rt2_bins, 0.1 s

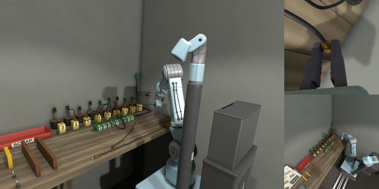R 513 -302 118, 49 -26 -83, 63 -55 54, 13. Base. Camera -342 725 510, 68 -69 -23, -70 -71 5

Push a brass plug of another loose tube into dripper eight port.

0 139 128 129 142 118 119 254 128 128 128
